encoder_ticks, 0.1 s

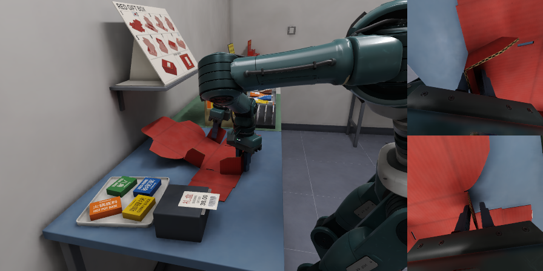R joints 74 10 -91 58 71 -70 40, 595 -51 46, 20 3 -98, 19 -98 1, 22. L joints 85 27 -116 103 77 -63 156, 401 92 14, 2 -1 -100, 97 -24 2, 20. Torso joints 419. Base. Camera 67 802 453, 53 -76 -38, -83 -55 -4
2896,2165,1009,2707,2856,1253,2505,22,3012,2353,726,3218,2923,1332,3829,20,419,0,0,2048

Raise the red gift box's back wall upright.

2894,2136,1017,2648,2872,1249,2469,12,2999,2349,719,3203,2923,1339,3815,16,418,0,0,2048
